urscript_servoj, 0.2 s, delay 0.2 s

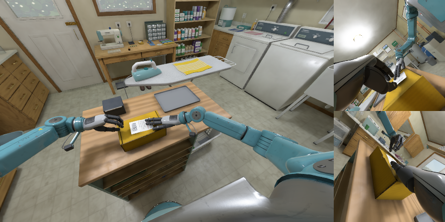R joints 30 43 -43 100 79 -40 -38, 473 -130 31, 17 29 -94, 46 82 34, 30, tips 56 104 74, 27 144 97, 5 154 101. L joints 67 37 -82 66 -19 61 76, 500 80 121, -3 -69 -73, 4 73 -69, 15, tips 15 -32 124, 21 -62 125, 4 -61 125. Torso joints 350. Base. Head -20 46. Camera 129 -27 557, 65 -24 -72, -34 -94 0
servoj([0.5311, 0.7551, -0.7490, 1.7447, 1.3775, -0.6925, -0.6671]) # right
rq_move(176) # right
set_thumb([0.056, 0.104, 0.074]) # right
set_index([0.027, 0.144, 0.097]) # right
set_middle([0.005, 0.154, 0.101]) # right
servoj([1.1752, 0.6408, -1.4283, 1.1549, -0.3314, 1.0592, 1.3190]) # left
rq_move(216) # left
set_thumb([0.015, -0.032, 0.124]) # left
set_index([0.021, -0.062, 0.125]) # left
set_middle([0.004, -0.061, 0.125]) # left
set_torso([0.350])
set_base([0.000, 0.000, 0.0000])
set_head([-0.3491, 0.8032])

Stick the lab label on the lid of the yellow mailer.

servoj([0.5447, 0.7579, -0.7586, 1.7480, 1.3471, -0.7205, -0.6249]) # right
rq_move(218) # right
set_thumb([0.056, 0.105, 0.074]) # right
set_index([0.026, 0.141, 0.099]) # right
set_middle([0.004, 0.144, 0.112]) # right
servoj([1.1480, 0.5983, -1.4279, 1.1002, -0.3343, 1.0659, 1.2857]) # left
set_index([0.021, -0.061, 0.125]) # left
set_middle([0.004, -0.062, 0.125]) # left
